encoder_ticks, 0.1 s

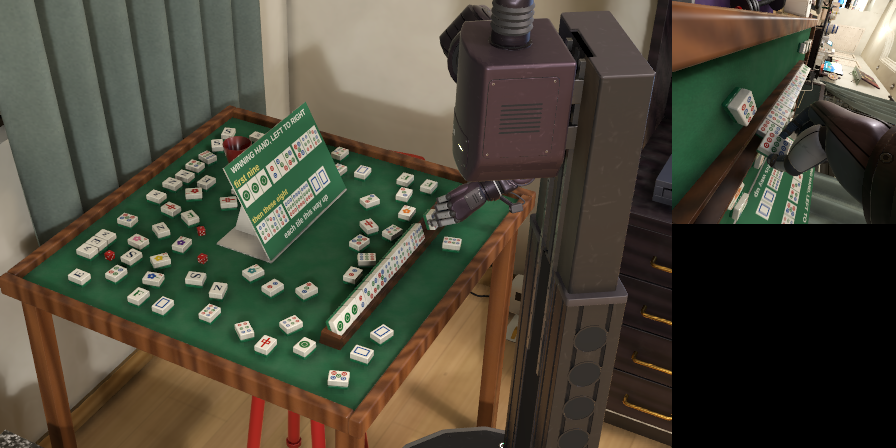R joints -50 59 -50 95 73 68 -100, 86 -318 65, 69 -48 -54, 57 82 0, 13, tips 14 21 104, 14 56 105, 6 38 53, -8 36 46, -19 35 43. Torso joints 772. Base. Camera 476 1558 1367, -8 -82 -57, -100 10 0
1477,2718,1475,3127,2874,2819,915,13,14,21,104,14,56,105,6,38,53,-8,36,46,-19,35,43,772,0,0,2048

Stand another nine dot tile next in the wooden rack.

1501,2700,1474,3097,2867,2802,930,0,16,39,99,16,38,99,6,38,53,-8,35,47,-18,35,43,772,0,0,2048
